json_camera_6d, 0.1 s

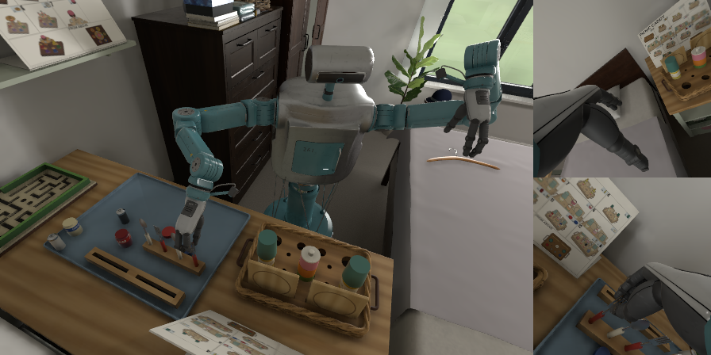R -210 189 735, -10 83 56, -39 48 -78, 11, tips 15 34 125, 21 60 125, 4 60 125. L 539 -106 737, -4 75 66, 3 -66 75, 96, tips 15 12 123, 21 -106 124, 4 -106 125. Base. Camera 778, 4 -75 -66
{"right": {"position": [-0.210, 0.189, 0.735], "rotation": [0.915, 0.294, -0.276, -0.391, 0.482, -0.784], "gripper": 0.011, "thumb": [0.015, 0.034, 0.125], "index": [0.021, 0.060, 0.125], "middle": [0.004, 0.060, 0.125]}, "left": {"position": [0.539, -0.106, 0.737], "rotation": [-0.999, -0.051, -0.004, 0.031, -0.661, 0.750], "gripper": 0.096, "thumb": [0.015, 0.012, 0.123], "index": [0.021, -0.106, 0.124], "middle": [0.004, -0.106, 0.125]}, "base": [0.000, 0.000, 0.000]}

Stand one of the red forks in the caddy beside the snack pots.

{"right": {"position": [-0.211, 0.201, 0.745], "rotation": [0.915, 0.293, -0.277, -0.392, 0.481, -0.784], "gripper": 0.002, "thumb": [0.015, 0.039, 0.125], "index": [0.021, 0.055, 0.125], "middle": [0.004, 0.055, 0.125]}, "left": {"position": [0.539, -0.105, 0.737], "rotation": [-0.999, -0.051, -0.004, 0.031, -0.661, 0.750], "gripper": 0.096, "thumb": [0.015, 0.012, 0.123], "index": [0.021, -0.106, 0.124], "middle": [0.004, -0.106, 0.125]}, "base": [0.000, 0.000, 0.000]}
